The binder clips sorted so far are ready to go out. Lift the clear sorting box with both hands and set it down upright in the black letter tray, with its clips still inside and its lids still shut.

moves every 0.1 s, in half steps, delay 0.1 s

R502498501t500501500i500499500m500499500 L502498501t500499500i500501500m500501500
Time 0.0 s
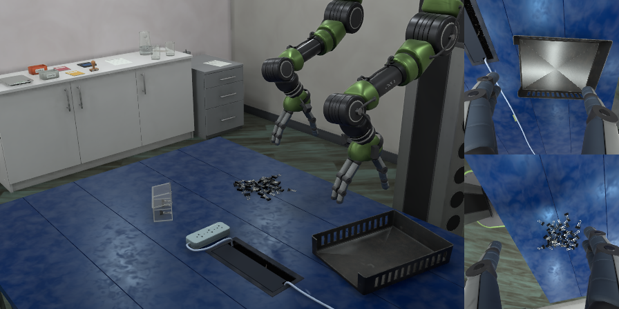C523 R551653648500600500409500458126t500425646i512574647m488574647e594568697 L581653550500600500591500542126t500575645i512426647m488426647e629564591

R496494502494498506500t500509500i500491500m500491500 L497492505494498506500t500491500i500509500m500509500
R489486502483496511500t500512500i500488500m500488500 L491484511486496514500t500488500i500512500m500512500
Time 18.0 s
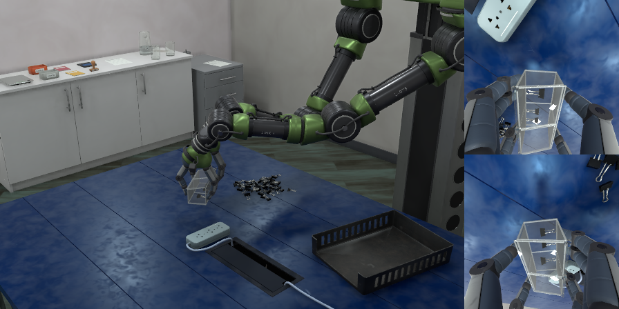C523 R478685638495598481598501480052t500466645i512535647m488535646e569657687 L473684613497600502402497520052t500533645i512463646m488464647e579628611

R516482465500496500500 L521480466500496500500
R528472437500492500500 L535472437500492500500
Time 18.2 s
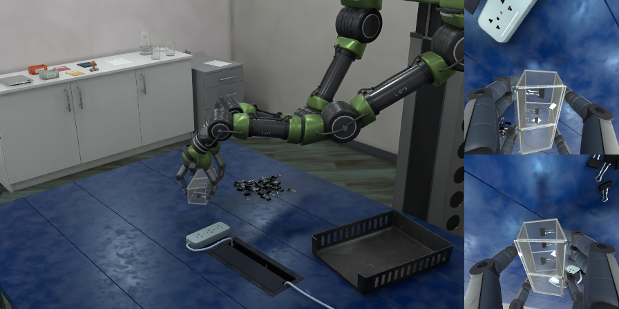C523 R478684637495598481598501480052t500466645i512535647m488535646e569656687 L473683612497600502402497520052t500533645i512463646m488464647e579629611

R538468415500488500500 L548468414500488500500
R548466395500486500500 L561468394500486500500
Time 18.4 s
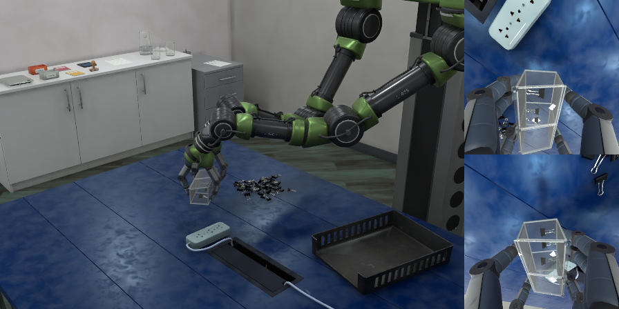C523 R481682630496598480599501483052t500466645i512535647m488535646e569655684 L477681606497600501402497517052t500533645i512463646m488464647e582633608

R557468386500484500500 L571468384500484500500
R563470381500482500500 L578470379500484500500
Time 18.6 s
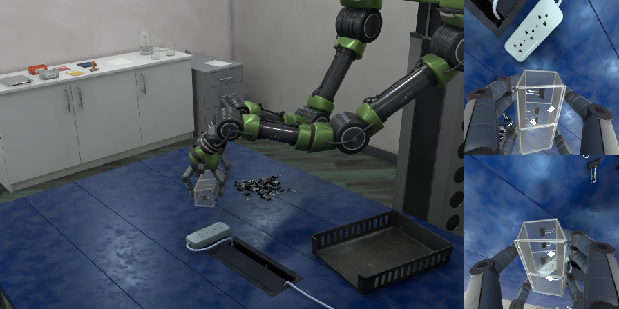C523 R484680624496598480599501486052t500466645i512535647m488535646e569655682 L480679599497600501401497514052t500533645i512463646m488464647e584635606

R570474381500482500500 L584474381500482500500
R575476384500480500500 L591476382500482500500
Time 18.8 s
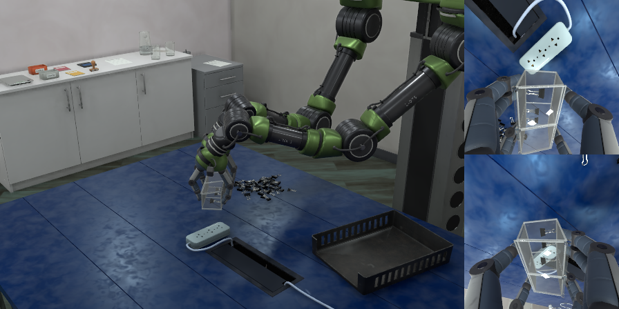C523 R489678614497598480600501490052t500466645i512535647m488535646e569653678 L486677590496600501401496510052t500533645i512463646m488464647e588639602

R580480387500480500500 L597480387500482500500
R585484391500480500500 L602484390500480500500
